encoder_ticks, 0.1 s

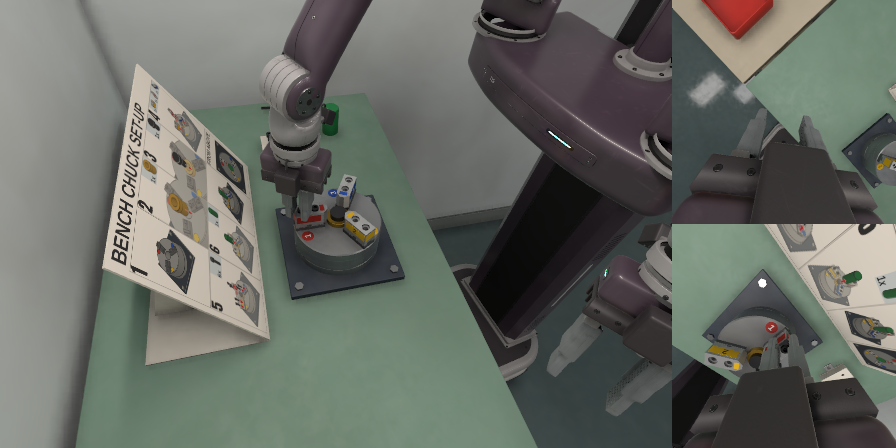R joints -17 46 27 69 0 38 -34, 512 -52 127, 0 0 -100, 78 -63 0, 16. L joints 30 2 33 128 -13 -2 13, 337 348 229, 31 17 -94, 49 -87 1, 48. Torso joints 813. Base. Camera 633 372 624, -26 -58 -77, -93 37 4
1856,2566,2353,2836,2046,2483,1659,16,2393,2067,2420,3501,1895,2020,2193,48,813,0,0,2048

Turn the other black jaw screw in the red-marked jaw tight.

1857,2567,2352,2835,2046,2485,1756,0,2393,2067,2419,3501,1894,2020,2194,48,813,0,0,2048
